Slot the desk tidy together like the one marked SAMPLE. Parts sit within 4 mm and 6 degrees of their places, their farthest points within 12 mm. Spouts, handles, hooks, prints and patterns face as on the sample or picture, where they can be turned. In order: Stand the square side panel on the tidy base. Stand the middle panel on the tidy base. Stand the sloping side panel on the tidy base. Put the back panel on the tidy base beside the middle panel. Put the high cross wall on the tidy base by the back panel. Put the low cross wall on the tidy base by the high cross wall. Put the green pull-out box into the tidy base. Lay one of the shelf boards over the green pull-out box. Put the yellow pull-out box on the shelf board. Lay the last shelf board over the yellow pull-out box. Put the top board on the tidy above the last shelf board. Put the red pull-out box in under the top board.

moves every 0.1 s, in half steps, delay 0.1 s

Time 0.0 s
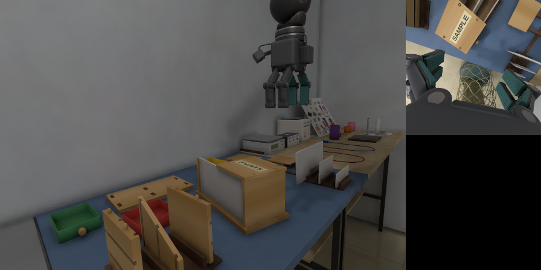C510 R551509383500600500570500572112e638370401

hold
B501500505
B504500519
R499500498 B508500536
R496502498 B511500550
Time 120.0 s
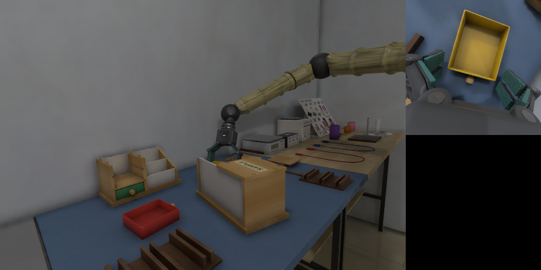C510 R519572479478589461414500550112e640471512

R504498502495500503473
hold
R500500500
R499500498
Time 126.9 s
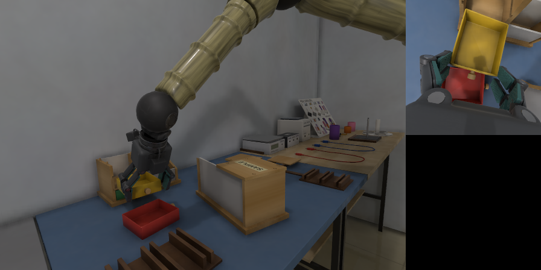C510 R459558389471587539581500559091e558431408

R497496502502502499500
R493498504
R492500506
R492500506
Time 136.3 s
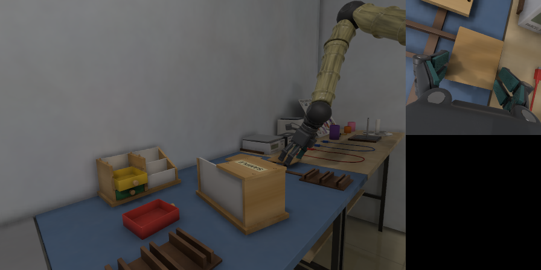C510 R592571482467587536574500567100e666422503

R498460497e506456477
R493440493e502434463
R485430488e495424453
R472434480e479430451
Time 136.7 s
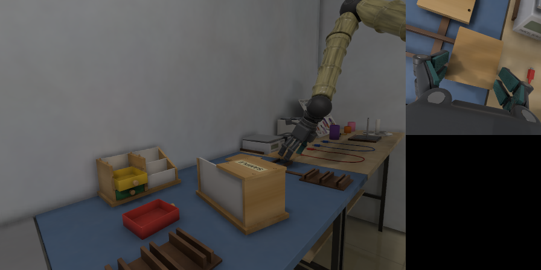C510 R592564481467587536574500567100e667414498

R459448472e463446455
R443462461e440462461
R429472451e423472465
R419480443e412480462
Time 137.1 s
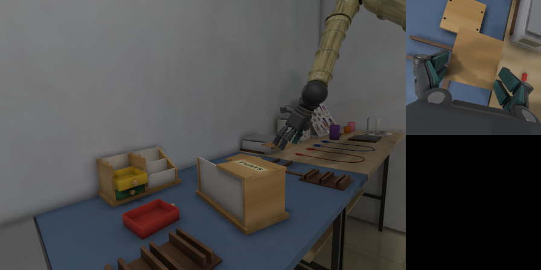C510 R583552475468587536574500567100e659401488

R415482441e410484459
R412482441e410486455
R412484441e412486451
R414484440e417488447
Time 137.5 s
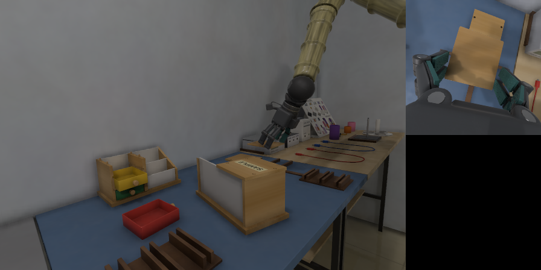C510 R562547461468587537574499567100e633396475

R413484438e423488443
R414484440
R412482441
R412482441
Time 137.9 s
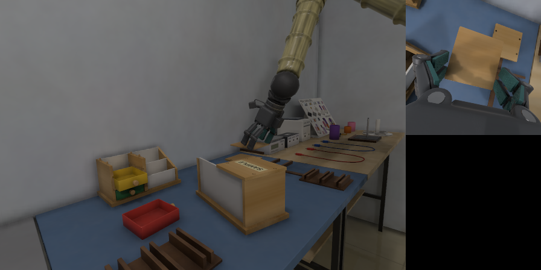C510 R543544448468587536574499567100e616393461

R414484440
R414484440
R414484440
R414484440e447510453
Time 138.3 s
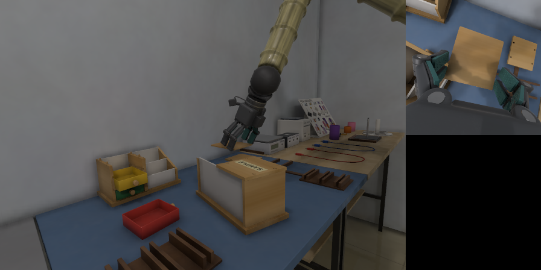C510 R523540435468587536574500567100e602393448

R412484441e451514458
R412482441e452516457
R414484440e452520457
R413482438e453522459
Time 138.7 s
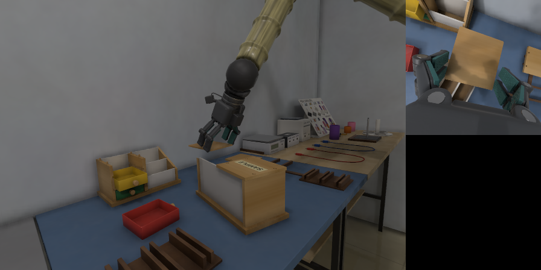C510 R504537421468588536574500567100e591397438

R414484440e453526459
R412484441e453528459
R413484442e455530458
R415486441e455532458
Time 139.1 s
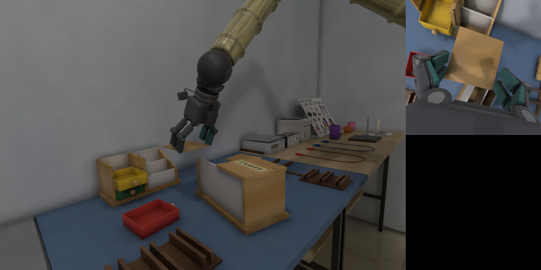C510 R485533408468588536574499567100e580404429

R418488442e455536458
R428498450e459538460
R438510457e462538465
R452524467e464540471
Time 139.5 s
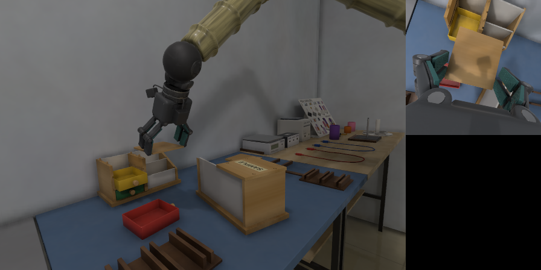C510 R468532396468588536574499567100e571412421

R463540474
R476560482
R483568489
R488564503e477542494
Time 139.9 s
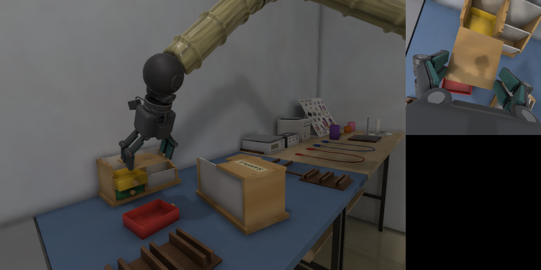C510 R460542391468588536574500567100e563422415

R486550514e482540505
R483532521
R481516522
R487504513
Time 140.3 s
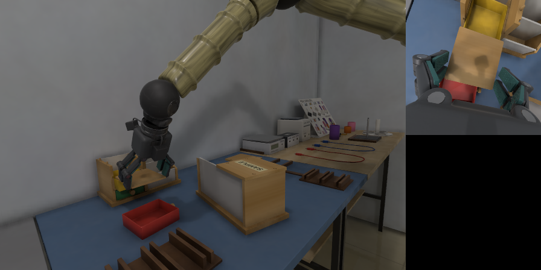C510 R456552394467587536574500567100e560429416

R496500505
hold
hold
hold
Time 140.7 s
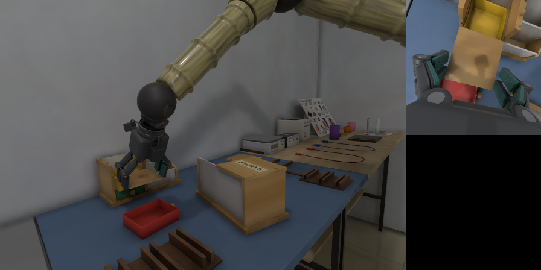C510 R455552395467587536574500567100e560429416

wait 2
R501500502499498498500
R499500503
R499500506499500498500
R497500507
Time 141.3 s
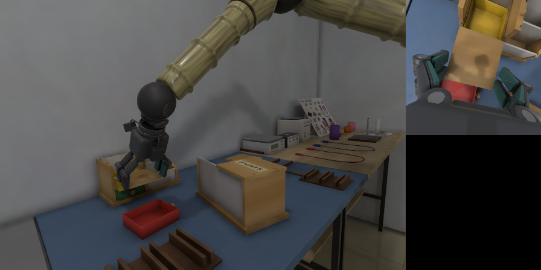C510 R455553396468588535574500568100e560430417

R494500506
R493498507
R493498507
R494498509
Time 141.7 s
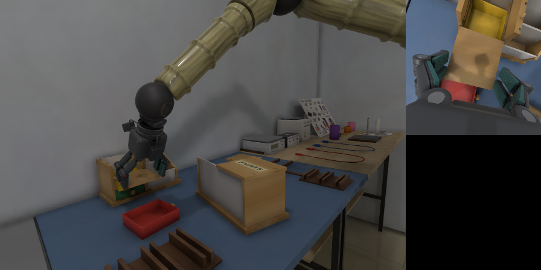C510 R454553398468588535574499568100e560431418

R492500510
R491500508
R493500507
hold
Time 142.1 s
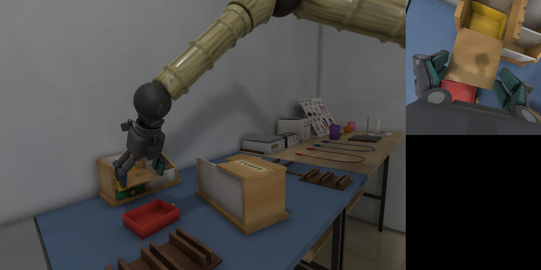C510 R452552399468588535574499568100e560432418

hold
hold
R491500511
R480500521e496518515
R472500531
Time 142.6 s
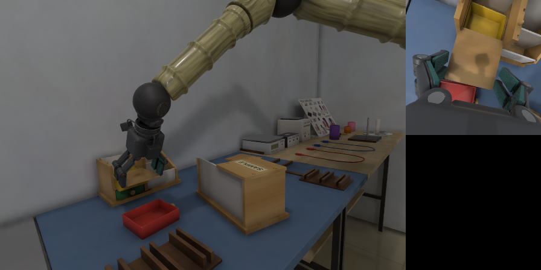C510 R451552400468588535574499568100e560432419

R470500534
R474500529
R479500523
R487500513
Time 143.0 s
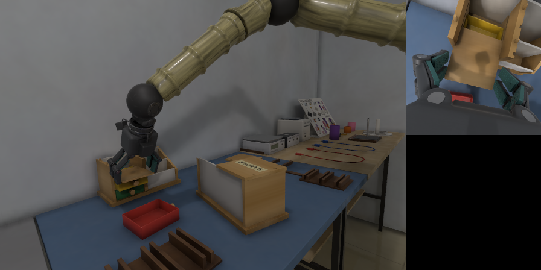C510 R445552407469588535574499568100e558437422

R494500506500500500511
hold
hold
hold
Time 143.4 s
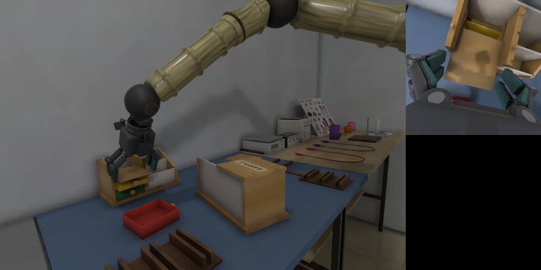C510 R444552408469588535574499568112e558438422

hold
hold
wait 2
R506500491494500494500
R514502481486500486500
